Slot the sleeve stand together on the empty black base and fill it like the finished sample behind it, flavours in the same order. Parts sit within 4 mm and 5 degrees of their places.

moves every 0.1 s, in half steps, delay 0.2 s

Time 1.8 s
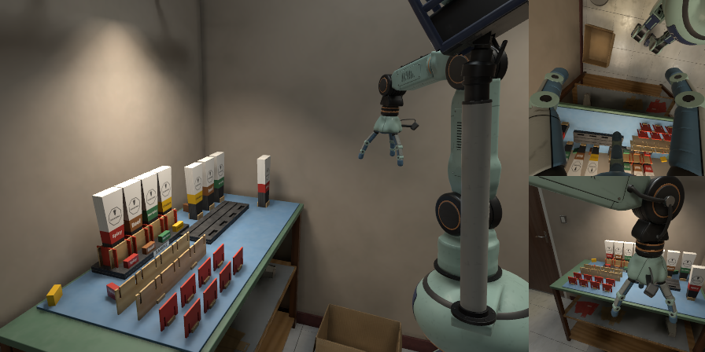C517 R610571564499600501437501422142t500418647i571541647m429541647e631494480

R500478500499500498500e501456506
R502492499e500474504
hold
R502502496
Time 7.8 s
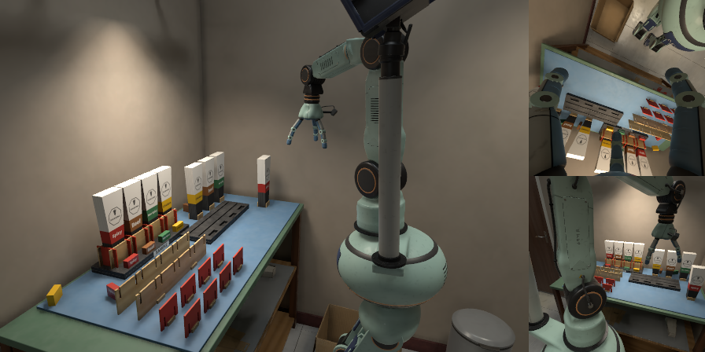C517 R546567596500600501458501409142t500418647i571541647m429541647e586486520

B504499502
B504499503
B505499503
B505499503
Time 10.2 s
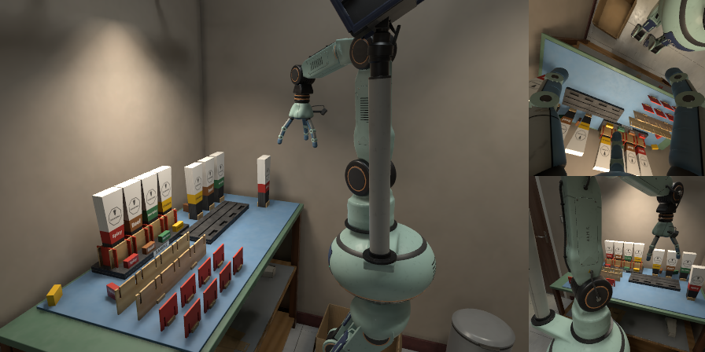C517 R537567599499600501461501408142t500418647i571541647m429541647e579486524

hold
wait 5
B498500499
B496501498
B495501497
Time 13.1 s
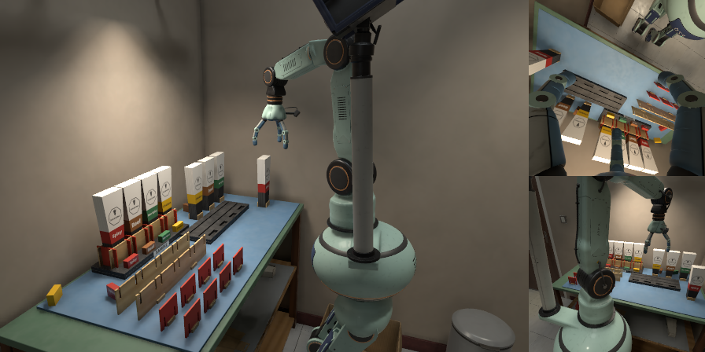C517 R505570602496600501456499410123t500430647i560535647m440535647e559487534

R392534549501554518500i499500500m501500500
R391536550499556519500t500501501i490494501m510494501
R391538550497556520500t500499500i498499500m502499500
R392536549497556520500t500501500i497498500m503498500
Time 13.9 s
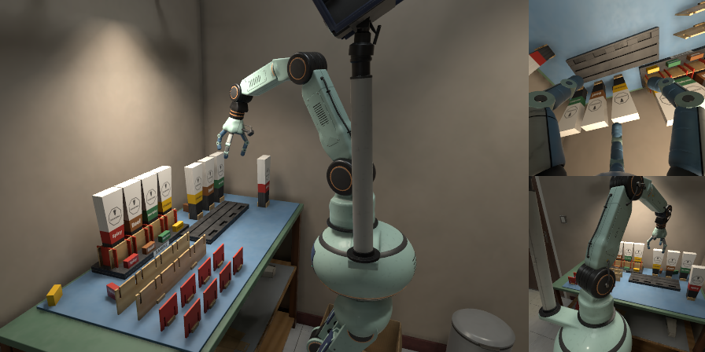C517 R458586624475596509407479470093t500443647i546526647m454526647e533501559

R393536551489554525500
R392536549489552525500
R395536550488548523500
R412532540489534518500
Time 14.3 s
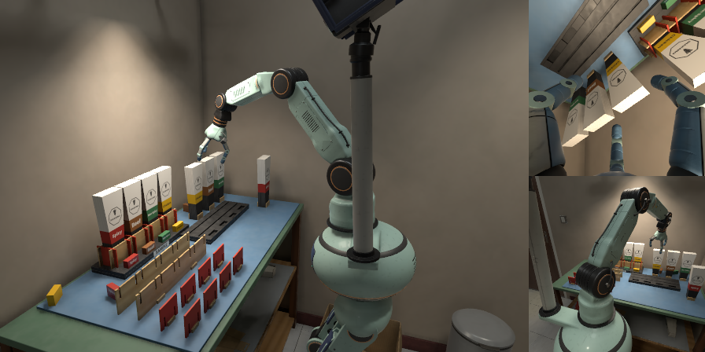C517 R435594635464592513408463510108t500438647i554531647m446531647e520515569

R433526531493520513500
R462520519499510507500
R486518508
R497512502
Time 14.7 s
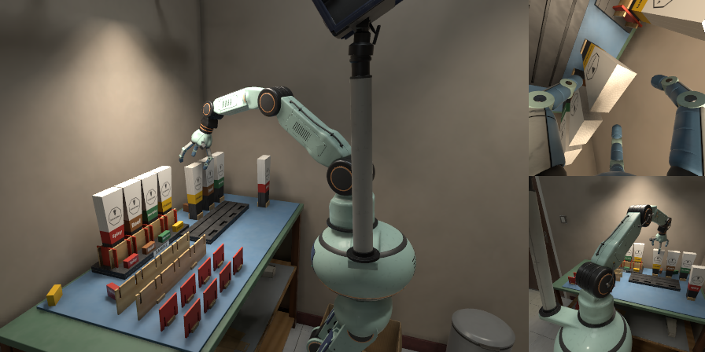C517 R420600642459590514415456528108t500438647i554531647m446531647e511529576

hold
hold
hold
hold
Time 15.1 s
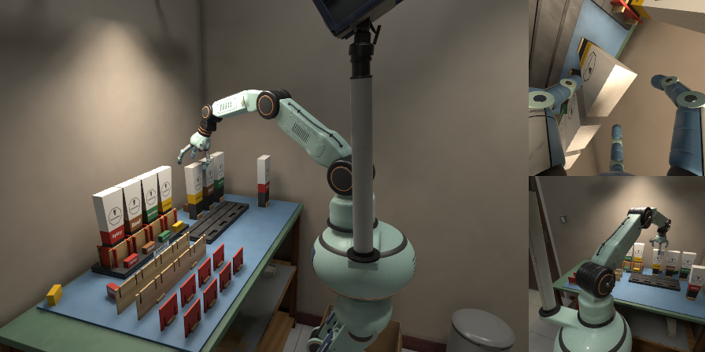C517 R420602642458590515415455528108t500438647i554531647m446531647e511529576

R497520502t500506500i496498500m504498500
R491540505498500501500t500512500i491495500m509495500
R490548506i491495500m509495500
R493542504t500507500i490494500m510494500
R500524500t500504500i490494500m510494500
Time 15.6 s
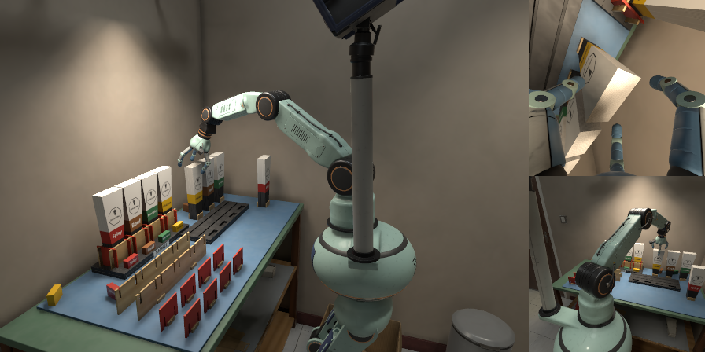C517 R419607642458589514415455528094t500446647i548528647m452528647e509533578

R503508498t500503500i490494500m510494500
R503498498t500506500i489494500m511494500
Rt500511500i489494500m511494500
Rt500512500i489494500m511494500
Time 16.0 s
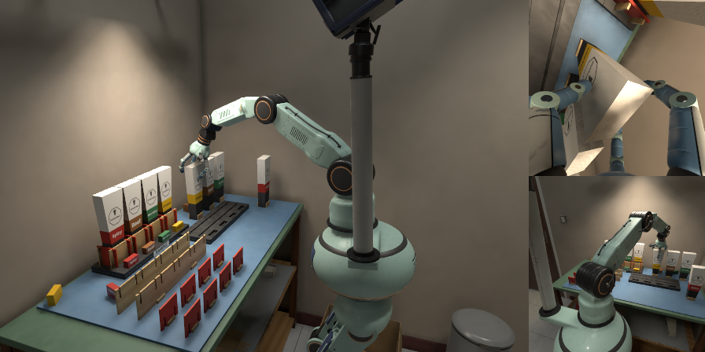C517 R418611643458589514415455528073t500452647i537521647m463521647e509534578

Rt500501499i495497499m501499499
Rt500505498i494495497m506495497
Rt500511497i489492495m511492495
Rt500516497i487491494m515490494
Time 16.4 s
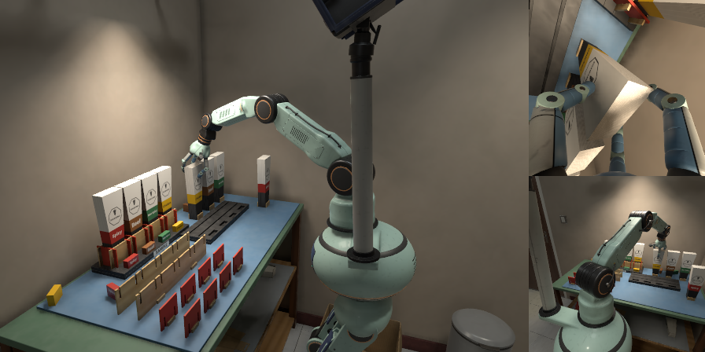C517 R419611642458590514415456529059t500455647i528518647m471518647e509534578

Rt500515497
Rt500517497i491492497m509492497
hold
hold
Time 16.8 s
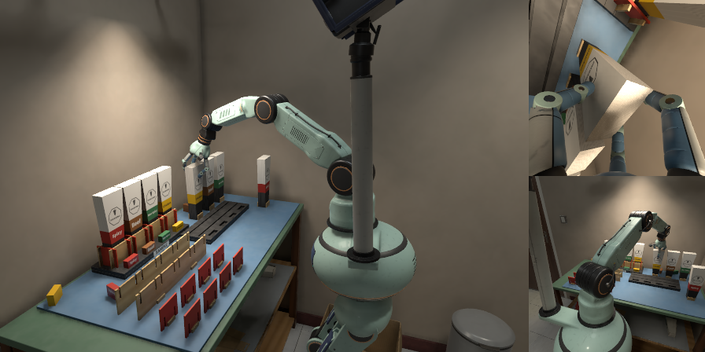C517 R419611642458590514415456529045t500456646i519514643m481514643e508534578

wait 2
R498492501
R498482501
R498474501
R502474499501500502500
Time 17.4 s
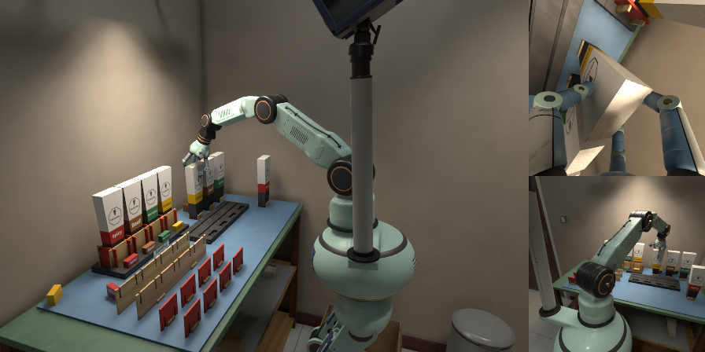C517 R419610642459590514415456529044t500456647i518514643m482514643e509534578

R506484499499500498500
R508492498500500496500
R510496497500500496500
R511494496499500494500
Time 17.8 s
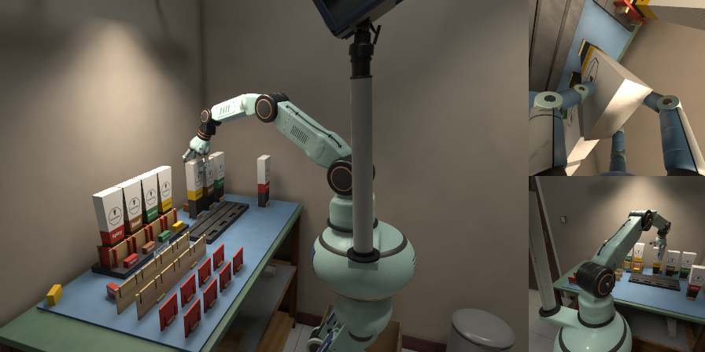C517 R420607642461591514414458529043t500457647i518514643m482514643e509533577

R516492496498500492500
R516490496496500493500
R515490494496500493500
R515486494498500492500
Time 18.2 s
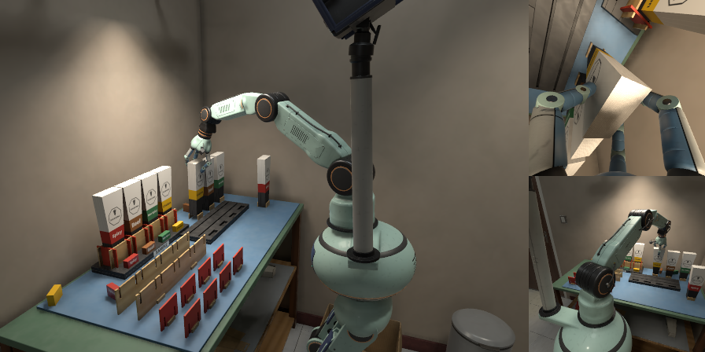C517 R423605641465593512412463529041t500459647i517513643m483513643e509532577

R510470497499500494500
R503452498t500517496i492492497m508492497
R502448499
R500456500
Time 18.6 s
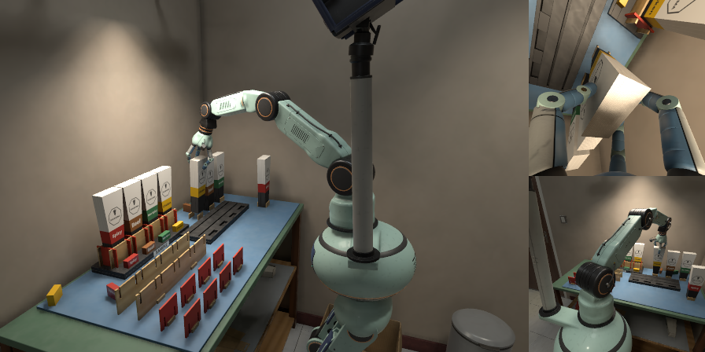C517 R425599640469594511410467530039t500460647i517513643m483513643e510531577

R500474500
hold
hold
hold
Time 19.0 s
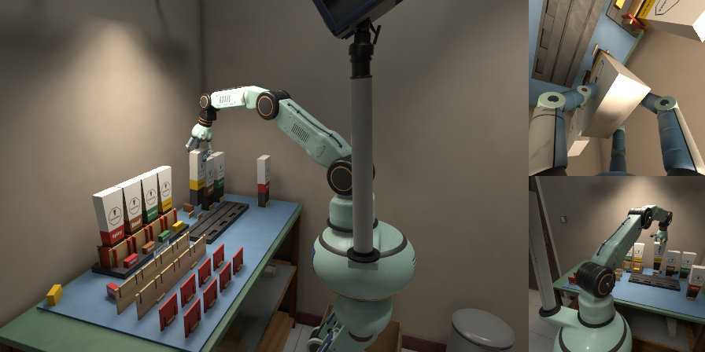C517 R425593640469594511410467530037t500460647i515513644m485513644e510530576

R531500506499500498500
R561504511498500497500
R586504514
R595504513498500497500
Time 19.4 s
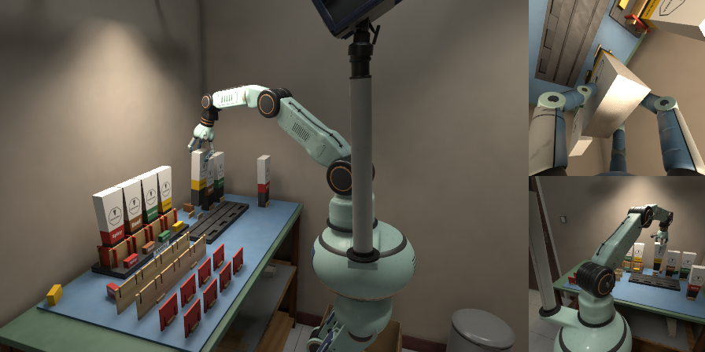C517 R431594642470595510410468530037t500460647i514513644m485513644e514526576

R600504515
R600506515498500497500
R600506515
R598504516498500497500
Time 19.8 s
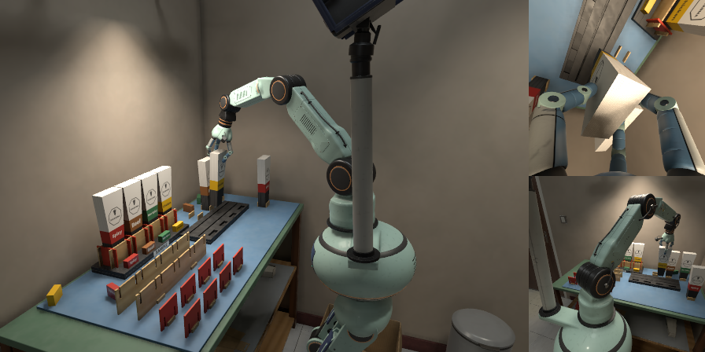C517 R452595645471595509410470530036t500460647i514513644m485513644e525514574

R599504517500500496500
R601506516500500496500
R598506516498500497500
R597506514498500497500
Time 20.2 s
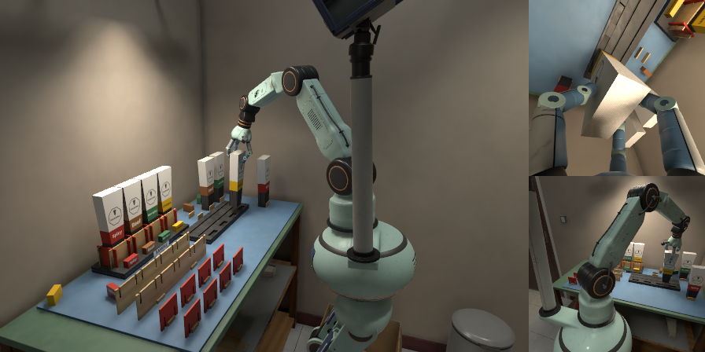C517 R474597648473596509409472530036t500460647i514513644m485513644e535507573

R598504516498500497500
R600506515497500495500
R598506516
R594506516500500496500
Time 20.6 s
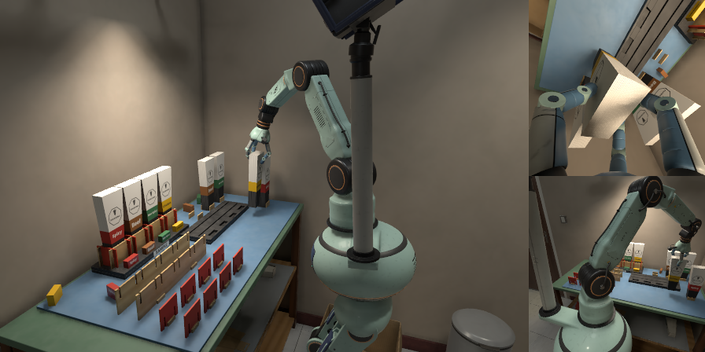C517 R496598651475597508408474531036t500460647i514513644m485513644e543504573

R583506513500500496500
R563508510498500497500
R533514506
R511518503
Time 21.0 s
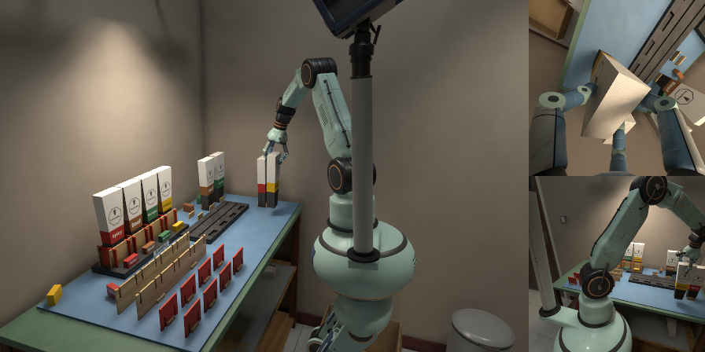C517 R513600654477597507408476531036t500460647i514513644m486513644e549502574

hold
R499502498
hold
hold
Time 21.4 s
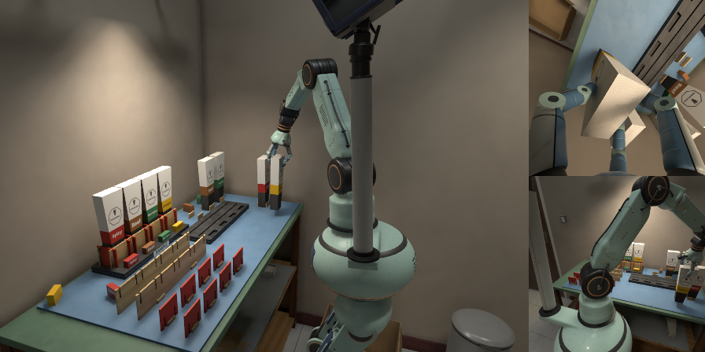C517 R515603654478597506408477531036t500460647i514513644m486513644e549503575

R502508503501500497500
R505518504500500496500
R504524502
R501526502
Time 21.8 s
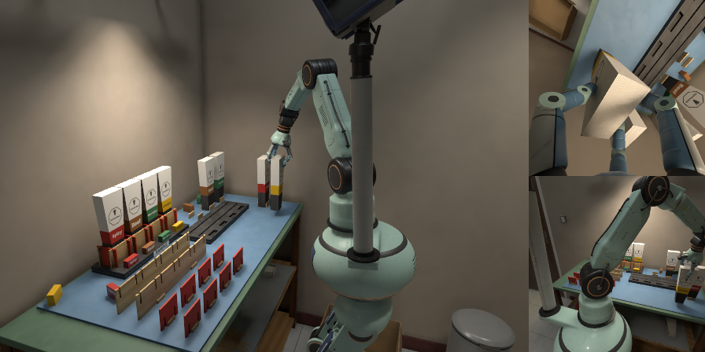C517 R515605655479598507407478531036t500460647i514513644m486513644e549504576

R500526500
R499526498
R500516500
hold
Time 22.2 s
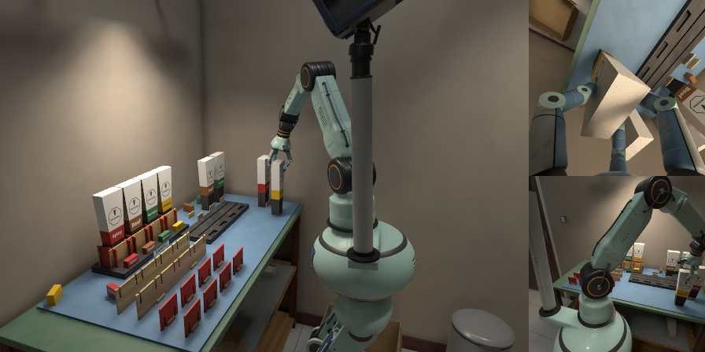C517 R515611655479598506407479531036t500460647i514513644m486513644e548505578

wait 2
R500500500t500514496i497495497m503495497
Rt500506498i509501501m492501501
Rt500496500i521509503m479509503
Rt500492500i525511503m475511503
Rt500491501i523509502m477509502
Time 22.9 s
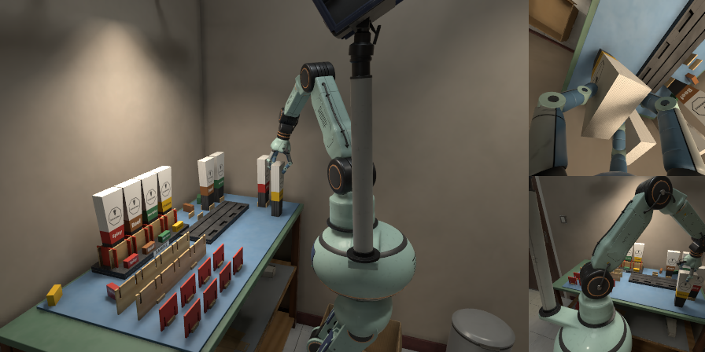C517 R515611655480598506407479531041t500461646i517515644m483515644e548506579

Rt500495500i511504500m489504500
Ri504500500m496500500
Ri500499500m500499500
hold
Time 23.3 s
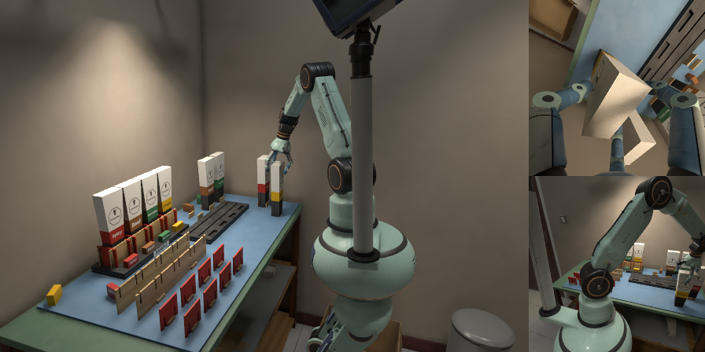C517 R515611655480598506407479531080t500452647i542524647m459524647e548506579

hold
hold
hold
hold
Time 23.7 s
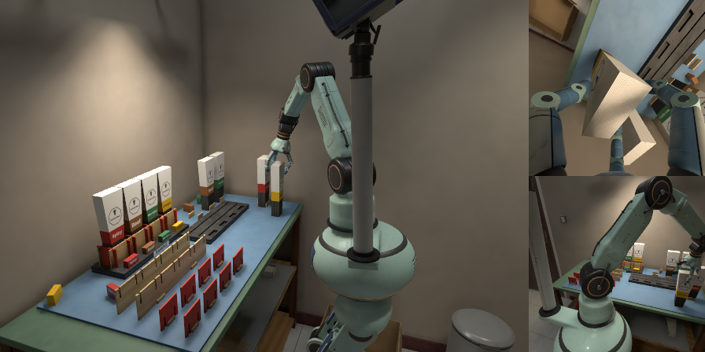C517 R515611655480598506407479531079t500452647i541524647m459524647e548506579

hold
R500478500t500493500i506504500m494504500
R500454500
R499446498
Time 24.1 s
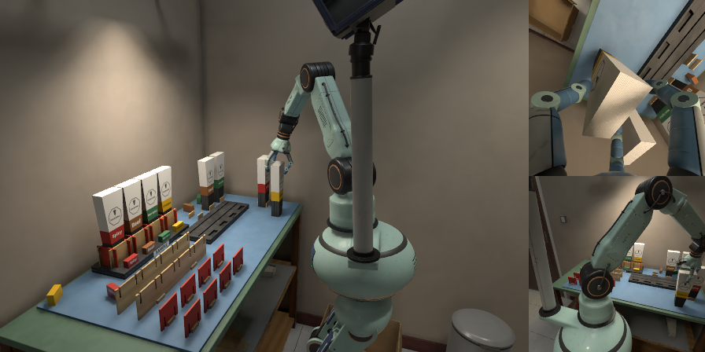C517 R515611655480598506407479531079t500452647i541524647m459524647e548505578

R501450497
R503454498
R501458497
R482462496502500499500
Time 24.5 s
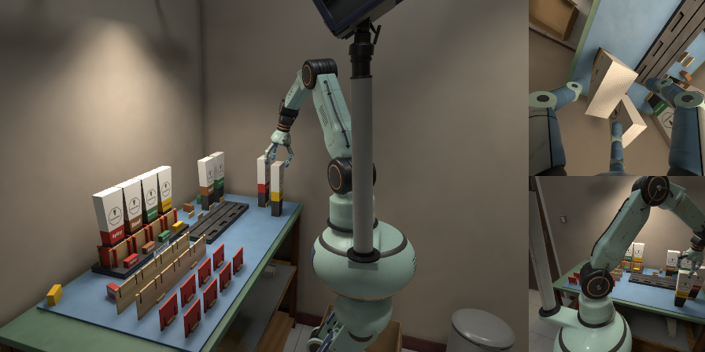C517 R515600655479598507407478531092t500446647i547527647m453527647e550502574

R457464497504500500500
R423466502510500501500
R397468508514498501500
R380474511516498500500
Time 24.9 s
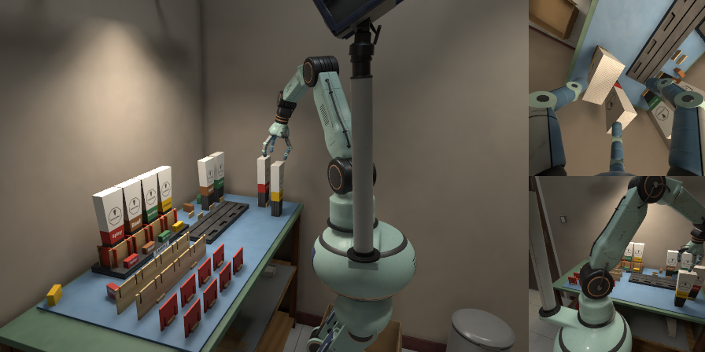C517 R509591654480597509407478530093t500446647i547527647m453527647e548501571

R371480511519498501500
R370488514519500501500
R370490514519500501500
R371496516522498502500
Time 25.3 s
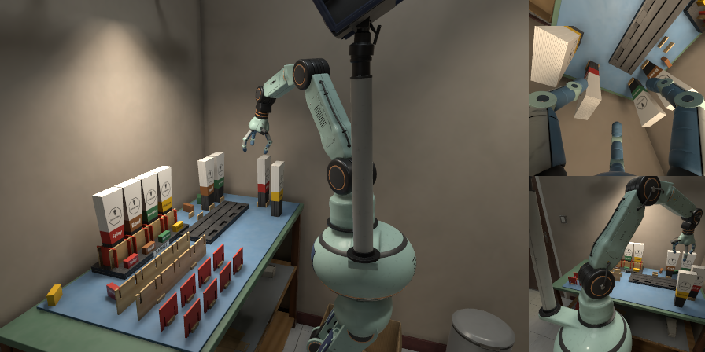C517 R483586657480596521407474526093t500446647i547527647m453527647e537505571

R371500516522498502500
R370508518522498502500
R374520521521500500500
R387538523519500501500
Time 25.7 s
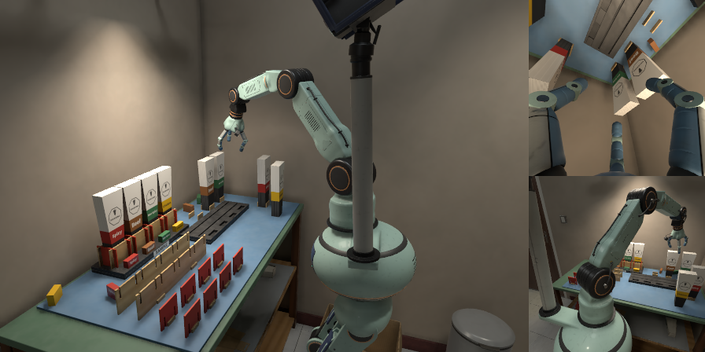C517 R455585661480592534407471522093t500446647i547527647m453527647e522517575

R405552524517498502500
R433566524513498502500
R462570522507500501500
R484554516
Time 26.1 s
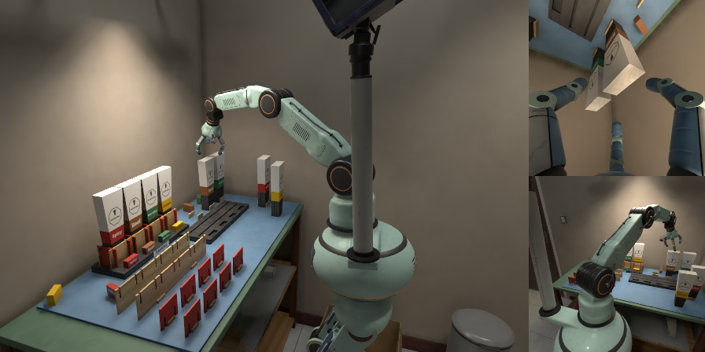C517 R432594665479587545407469517093t500446647i547527647m453527647e509536579

R494534510503500501500
R500514504
hold
hold
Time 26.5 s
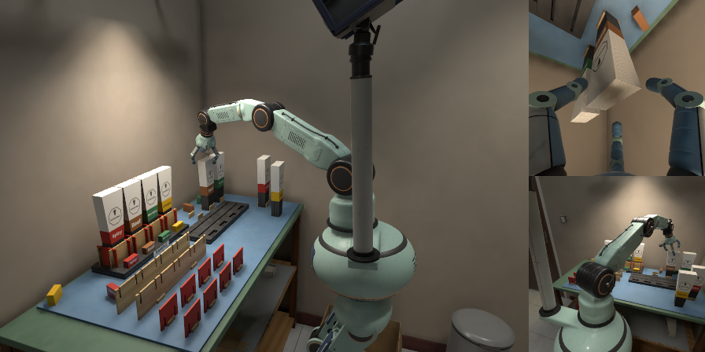C517 R428604668480586548407468517093t500446647i547527647m453527647e506541581

R500520504t500506500i495497500m505497500
R499542510t500512500i490494500m510494500
R497548511t500512500i490494500m510494500
R496538509t500512500i490494500m510494500
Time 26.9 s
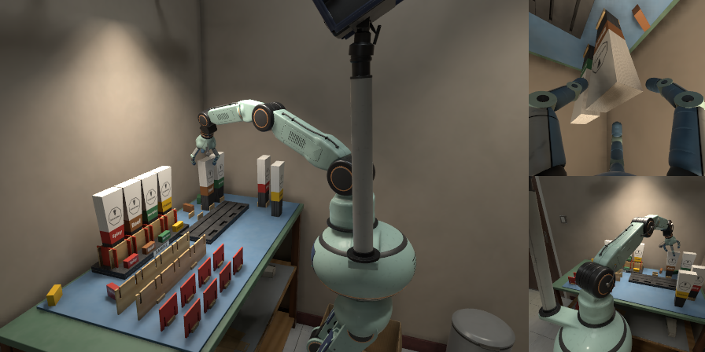C517 R428607669480586548407468517087t500449647i545526647m455526647e506544582

R498522505t500512500i490494500m510494500
R499508503t500499500i490494500m510494500
Ri489494500m500499500
Rt500505499i499499499m502498499
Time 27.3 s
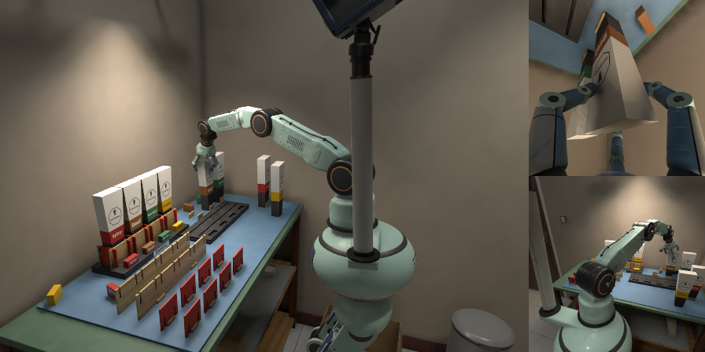C517 R428613671480585548407468517060t500462647i533519647m467520647e505547583

Rt500512498i495497497m507495497
Rt500517496i490494495m515492495
Rt500516496i486490494m515490495
Rt500516496m511490496
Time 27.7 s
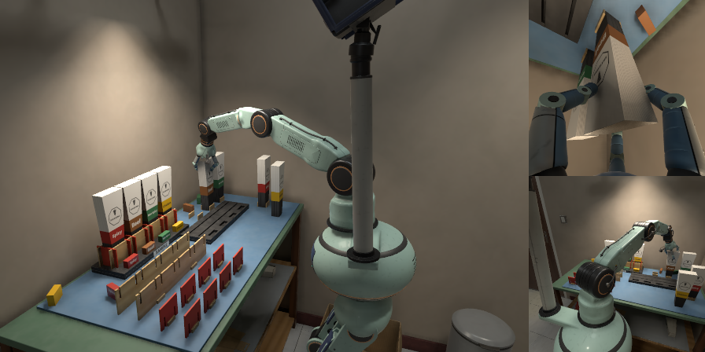C517 R428614671480586548407469517052t500462647i526517645m473518645e505548583

Ri491491496m507490497
Ri494491497m505490497
hold
hold
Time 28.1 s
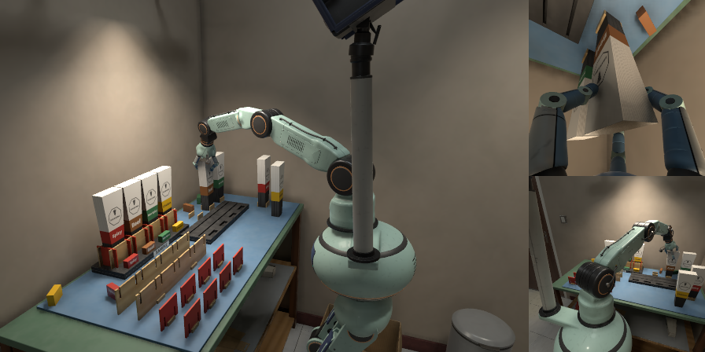C517 R428614670480586547406469517047t500462647i522516644m477517645e505548583

R498468501
R498438501i495490497m504489497
R500426500
R500436500
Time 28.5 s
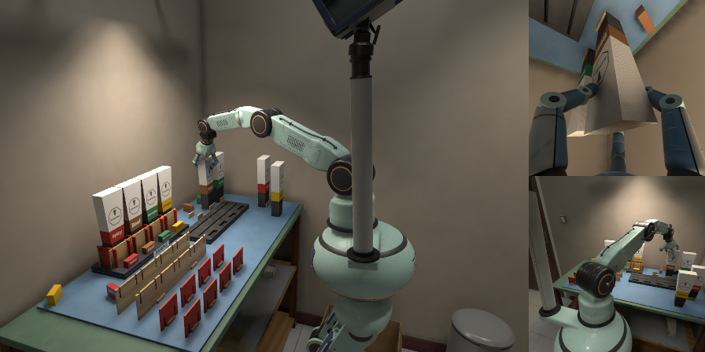C517 R428608671480586547406469517047t500462647i522515645m476517645e505546583

R500462500t500517495
Rt500516496i493494497m508494497
hold
hold
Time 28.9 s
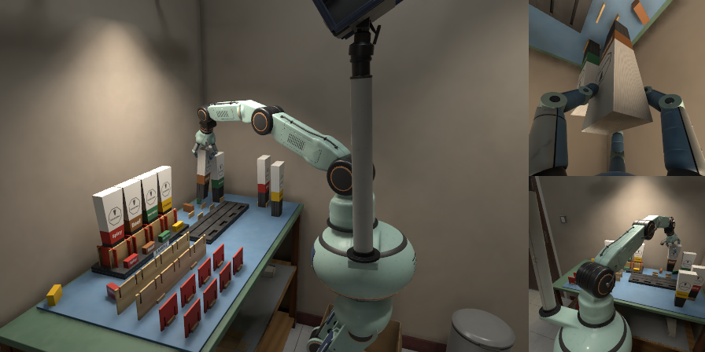C517 R428599670480586548407468517045t500462647i522515644m477515644e506545583

R528500489
R561500477i493492497m506491497
R586498465500502496500
R593502461499504494500
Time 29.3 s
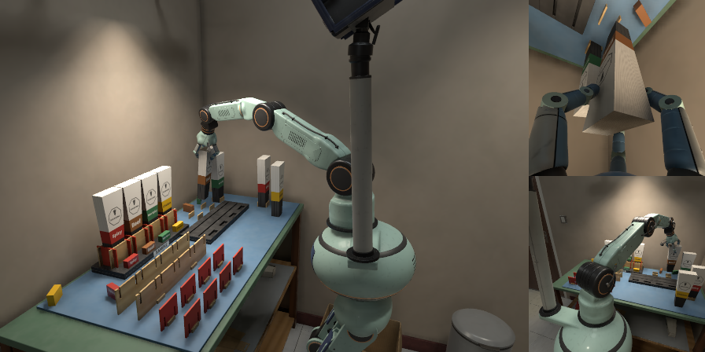C517 R434599669479585548407468517043t500464647i521516644m479517644e510534580

R596506462498506492500
R597506464497506490500i495491496m504490497
R597504464497506490500
R598502465497506490500
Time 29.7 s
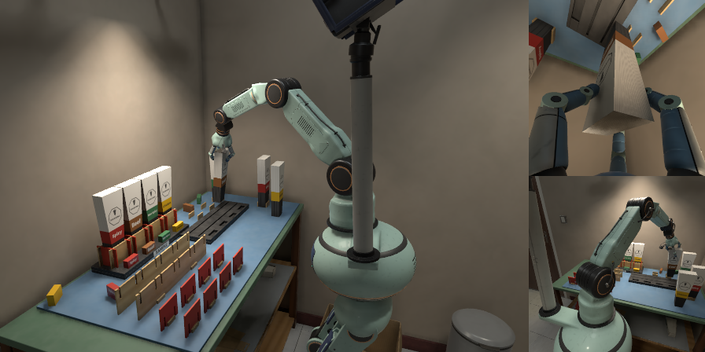C517 R454600661485586548406473520043t500464647i520515644m479516644e521516572

R596504466498506492500
R595506465500506491500
R592506464i496492497
R590504465498502497500
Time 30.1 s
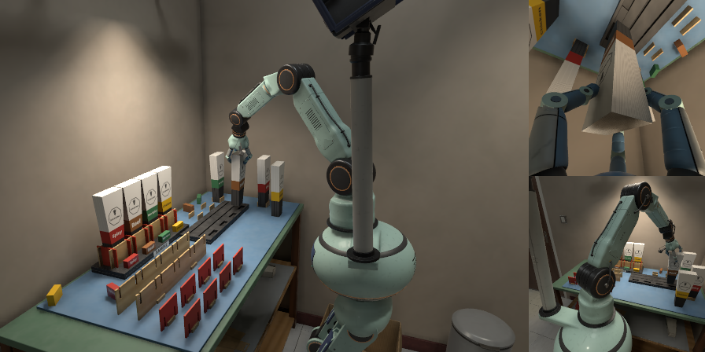C517 R475601653492587548405478524043t500463647i520515644m479516644e531505565

R574504472498502497500
R553506479t500515495i497491498m504490497
R526514490
R507518496
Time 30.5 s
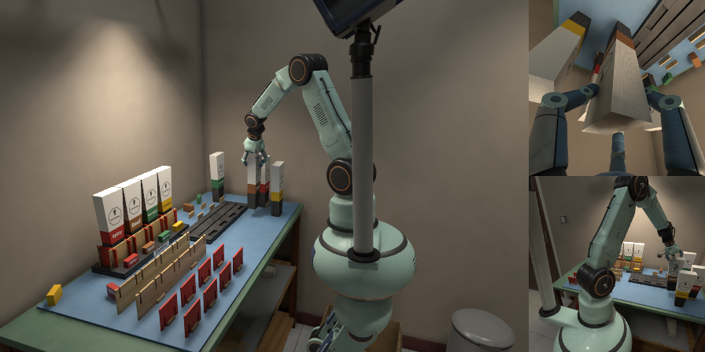C517 R491603647494588548405480525043t500463647i520515644m479515644e538499560

hold
R498502501
hold
hold
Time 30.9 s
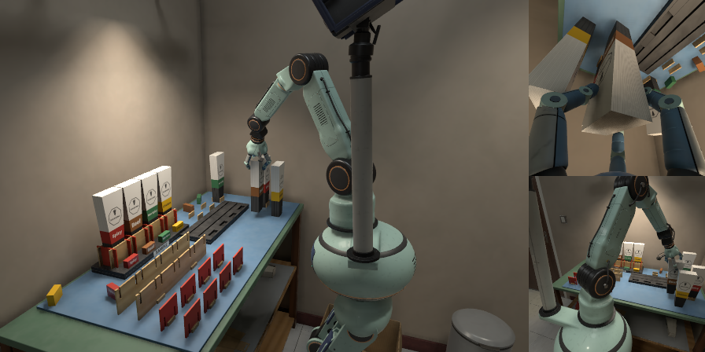C517 R492605647494588547405480525043t500463647i520514644m479515644e538499560

R498502501496500498500
R498504501494500497500m503490498
R498508501494502497500
R498510501
R497516499497500499500
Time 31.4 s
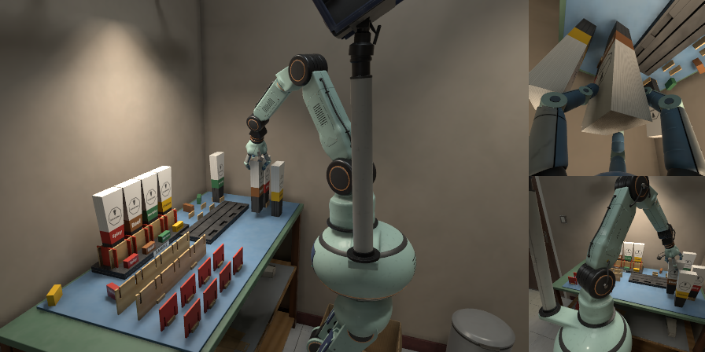C517 R491606647496589545405482526043t500463647i520514644m478515644e537500562

R499524498
R500528500
R500526500
R500516500i498491498m503490497
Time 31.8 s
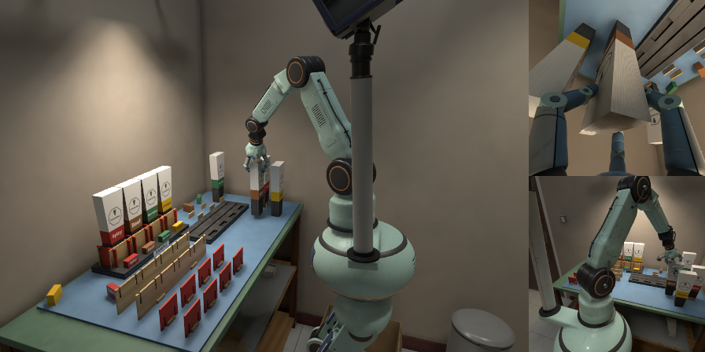C517 R491611647496590543405483527043t500462647i520514644m478515644e535502564

hold
hold
Rt500512497i498495499m503495499
Rt500504499i499498500m500498500
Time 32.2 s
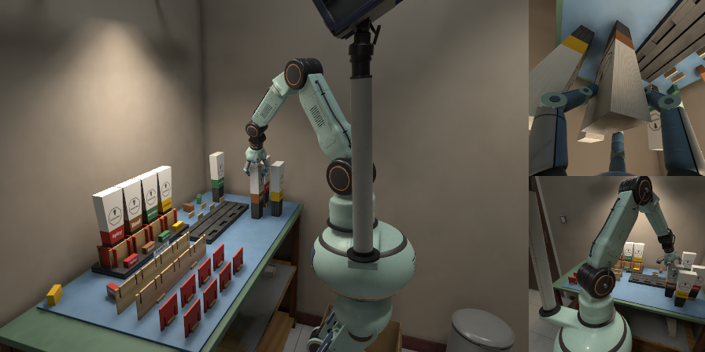C517 R491614647496590543405483527043t500462647i520514644m479515644e534503565

Rt500499500i501501500m499500500
Rt500497500i503501500m497501500
Rt500496500i505502500m495502500
Rt500489499i517508501m483508501
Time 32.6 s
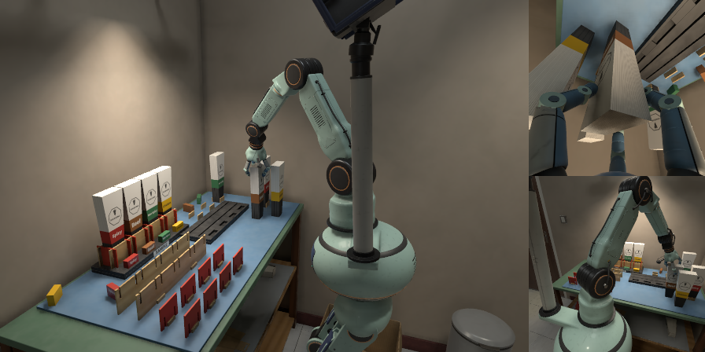C517 R491614647496590543405483527047t500460647i521515644m478516644e534503565

Rt500491500i515507502m485507502
Rt500498500i512505502
Rt500503500
Rm498500501
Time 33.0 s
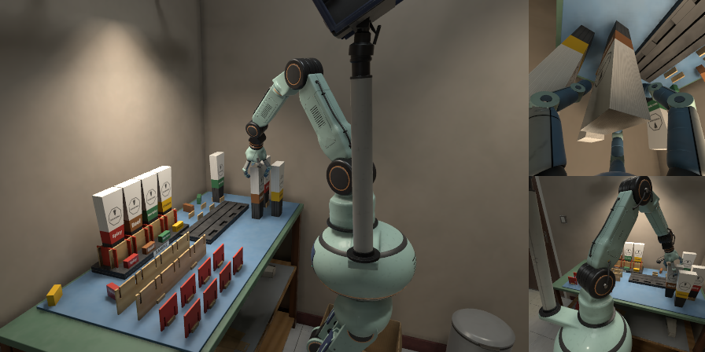C517 R491614647496590543405483527074t500451647i537522646m463523646e534503565

hold
Ri501501500m499500500
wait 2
R500456500
R500420500
R499436498
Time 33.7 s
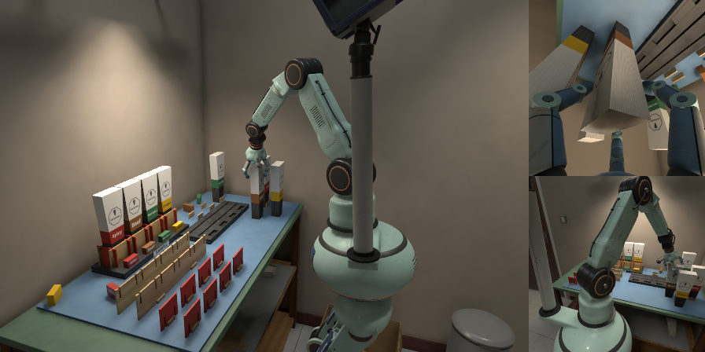C517 R491613647496590543405483527075t500454647i539523647m461523646e536502563

R499478498
hold
hold
R500488500502496499500t500506500i495497500m505497500
